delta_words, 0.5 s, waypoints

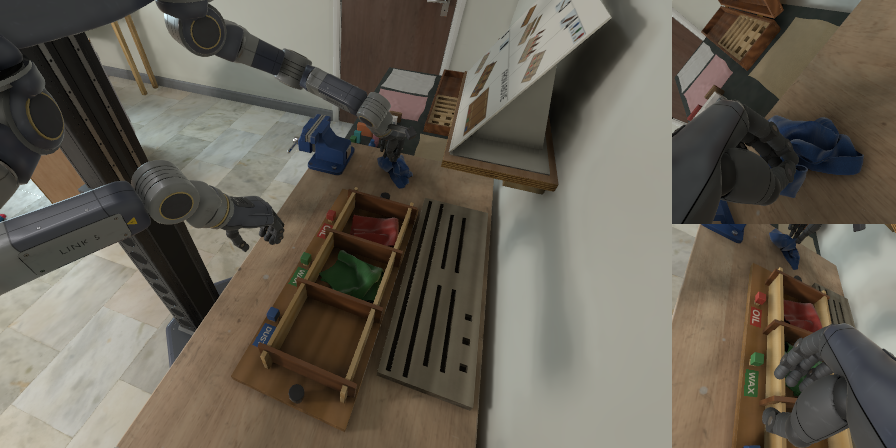R -157 507 423, 0 100 0, 70 0 71, 30, tips 15 24 124, 21 69 125, 4 70 125, -13 70 122, -28 72 109. L 184 626 858, 0 100 0, -63 0 -78, 0, tips 16 -48 121, 22 -56 125, 4 -55 125, -12 -52 122, -28 -54 109. Base. Camera 720, 1 74 68, 100 -1 0

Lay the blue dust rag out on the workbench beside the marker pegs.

R right 0 tipaway 0 open 1t500500500i500500500m500500500r500501500l500500500 L left 29 up 198 near 7 cw 20t501492497i499508497m501503499r500499500l500500500 B500500500
